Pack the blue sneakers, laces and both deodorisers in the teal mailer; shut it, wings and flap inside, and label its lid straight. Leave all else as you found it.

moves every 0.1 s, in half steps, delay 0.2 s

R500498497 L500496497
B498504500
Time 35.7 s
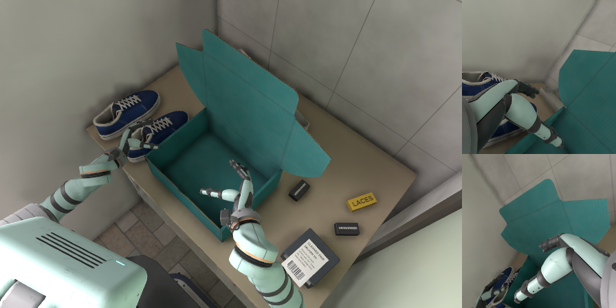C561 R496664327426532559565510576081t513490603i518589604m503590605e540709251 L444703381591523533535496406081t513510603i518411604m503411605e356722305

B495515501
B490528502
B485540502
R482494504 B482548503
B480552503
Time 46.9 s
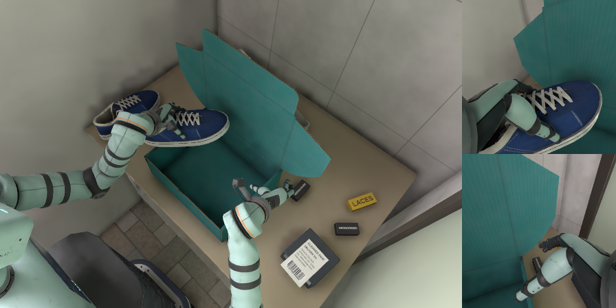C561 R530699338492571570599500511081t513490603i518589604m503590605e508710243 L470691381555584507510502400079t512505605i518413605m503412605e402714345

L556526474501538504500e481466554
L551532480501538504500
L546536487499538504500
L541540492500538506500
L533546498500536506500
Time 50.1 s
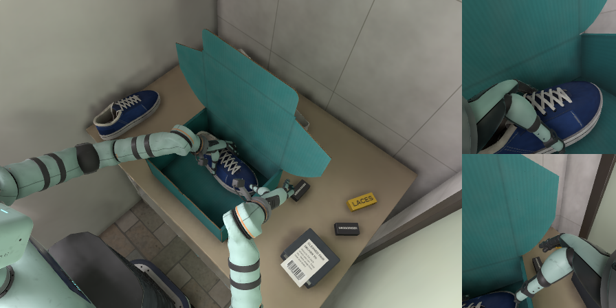C561 R530699338492571570599500511081t513490603i518589604m503590605e508710243 L499733373530591471432499427081t513515601i518411604m503407603e396706360

hold
hold
hold
R499482499496498496500 L497474500
R500464497490496490500 L497450500
R499446496486494483500e526460522 L494424500e506470520
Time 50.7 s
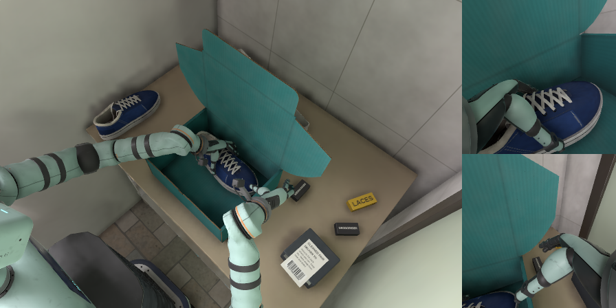C561 R530699338492571570599500512081t513490603i518589604m503590605e508710243 L498733373530591471432499427081t513514601i518410604m503407603e396706360

R497434497483492480500 L489408500500496497500t500502499i500495497m500498499
R497440497486494483500 L465426508500486489500t500507496i500489493m500492495
R499456499491496489500 L438454518500476483500t503511494i500485491m500490494
R497476500 L427470526501470482500t501509495i500487492
R494490500500498497500 L428476533501466484500t499505497i500491494m500495497
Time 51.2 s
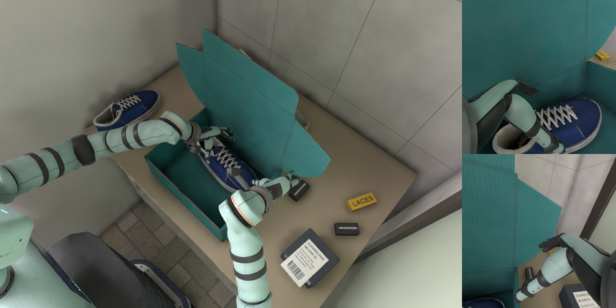C561 R530686337499580560598488518081t513490603i518589604m503590605e514701248 L494714374538589473438503422081t513518600i518406602m503403601e394702365

L431482539501464487500i500495495
L434486545501464490500t499500499i500496496
L434490548501464493500
L431494550501462493500i500501500
R499496499 L431496553501462496500i500502501e467514496
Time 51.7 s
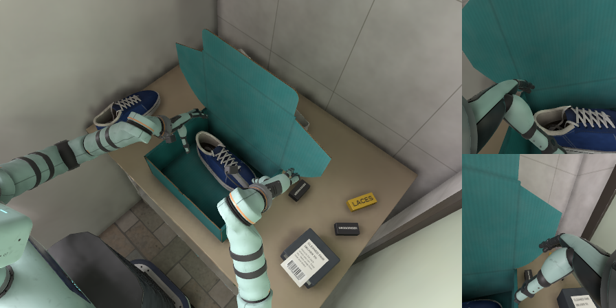C561 R530684337500581559597486519081t513490603i518589604m503590605e515699249 L475708386555583490467511406081t513525595i518396595m503396597e379710365

L430498552500462497500i500502501e472510498
L430500549499462499500e477512492
L428502548497462500500e481512488
L426506548496462501500e484512487
L424508549494462503500e486512489
